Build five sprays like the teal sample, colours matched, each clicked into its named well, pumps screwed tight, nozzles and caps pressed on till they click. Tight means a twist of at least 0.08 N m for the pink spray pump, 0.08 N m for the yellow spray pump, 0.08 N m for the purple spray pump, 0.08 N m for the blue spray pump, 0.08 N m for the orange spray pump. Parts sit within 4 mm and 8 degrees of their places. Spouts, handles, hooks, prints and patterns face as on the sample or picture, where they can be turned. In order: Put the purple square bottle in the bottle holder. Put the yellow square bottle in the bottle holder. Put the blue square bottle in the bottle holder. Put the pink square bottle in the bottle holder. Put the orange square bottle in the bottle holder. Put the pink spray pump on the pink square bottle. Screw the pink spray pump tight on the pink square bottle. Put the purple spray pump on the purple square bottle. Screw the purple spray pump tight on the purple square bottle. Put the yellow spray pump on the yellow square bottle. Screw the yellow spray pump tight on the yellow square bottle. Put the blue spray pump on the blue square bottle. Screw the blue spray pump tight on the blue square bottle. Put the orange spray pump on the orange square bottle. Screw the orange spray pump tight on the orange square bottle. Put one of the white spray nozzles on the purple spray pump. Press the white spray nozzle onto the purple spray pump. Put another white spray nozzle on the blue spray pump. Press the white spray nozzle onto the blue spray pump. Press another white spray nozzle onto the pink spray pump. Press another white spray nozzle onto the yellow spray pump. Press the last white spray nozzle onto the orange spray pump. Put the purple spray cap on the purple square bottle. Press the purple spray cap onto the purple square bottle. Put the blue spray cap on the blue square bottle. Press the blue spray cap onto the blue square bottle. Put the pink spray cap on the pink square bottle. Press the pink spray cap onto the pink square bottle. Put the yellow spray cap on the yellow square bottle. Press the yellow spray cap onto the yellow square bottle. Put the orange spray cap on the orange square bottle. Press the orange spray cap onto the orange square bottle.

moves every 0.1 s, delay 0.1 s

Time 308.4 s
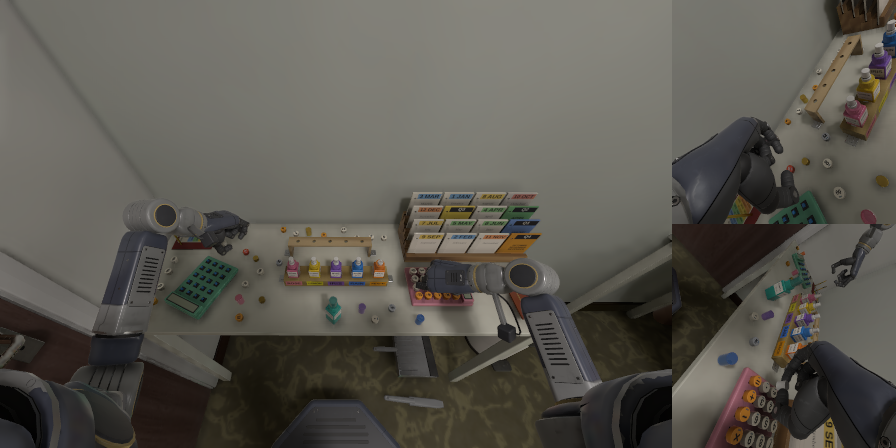C548 R563648329507591540401500517001t518534606i519557608m506544566r490541559l479540553e596622236 L431636352500600500451500413014t517474606i517432608m507457574r490460565l478461559e408620263 E500548

R467491521501517500500
R466493521501517500500
R466496522500517500500
R466498522500517500500
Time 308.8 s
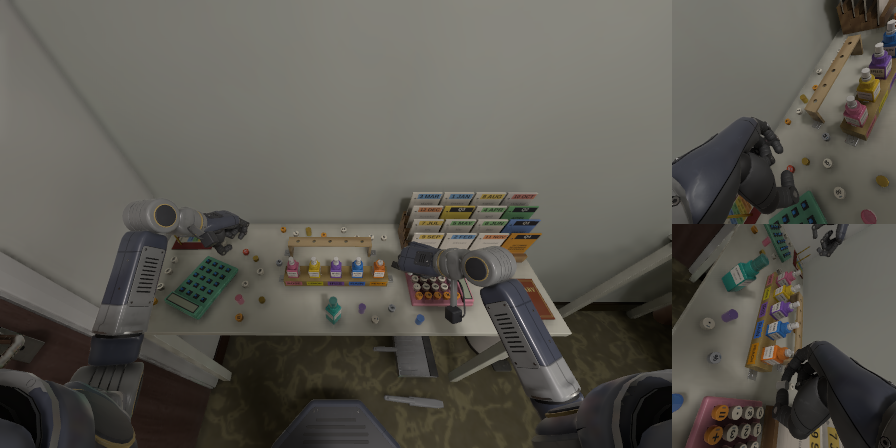C548 R551644338516591537408501538002t518534606i519557608m506544566r490541558l478541552e592625246 L431635352500600500451500413014t517474606i517432608m507457574r490460565l478461559e408620263 E500548

R468499521501516500500
R475501516501513501500
R484503511501509501500
R493503505501505500500
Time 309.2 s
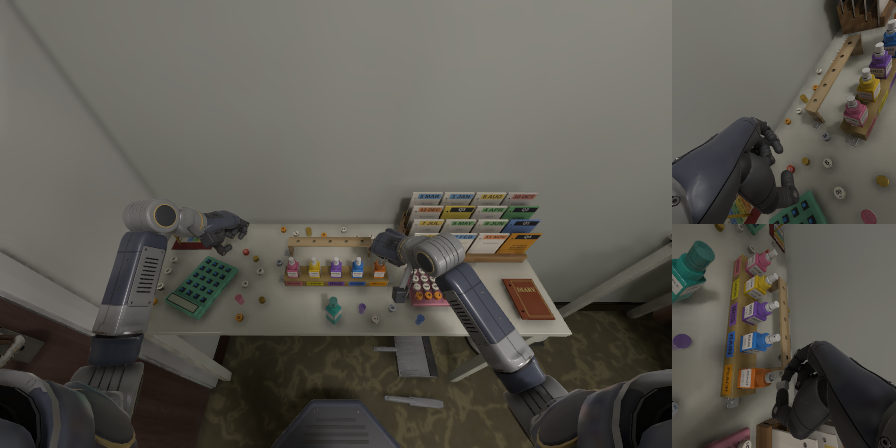C548 R536644347525591532421500561002t518534606i519557608m506544566r490541558l478541552e586626259 L431636352500600500451500413014t517474606i517432608m507457574r490460565l478461559e408620263 E500548

hold
hold
hold
hold
